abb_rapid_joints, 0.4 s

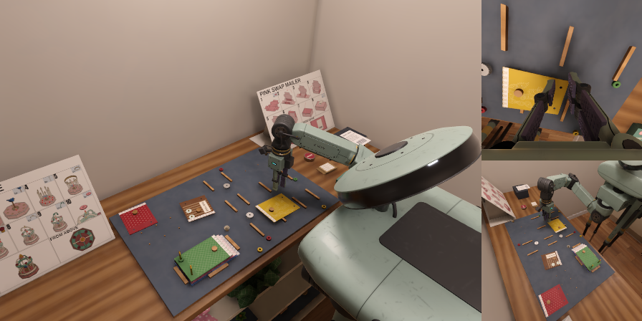R joints 85 106 -67 111 -66 104 18, 598 -181 888, 0 0 -100, 25 -97 0, 22. Torso joints 501. Base. Camera -26 522 1685, 62 -51 -60, -64 -77 1
MoveAbsJ [84.9,105.9,-67.4,110.8,-66.2,104.4,17.7], vmax, fine, tool0;
g_MoveTo 22.1;
Set_torso [500.7];
Set_base [0.0,0.0,0.0];

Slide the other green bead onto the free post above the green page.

MoveAbsJ [89.4,106.1,-72.1,101.4,-70.5,103.3,0.6], vmax, fine, tool0;
Set_base [-0.1,0.0,0.0];
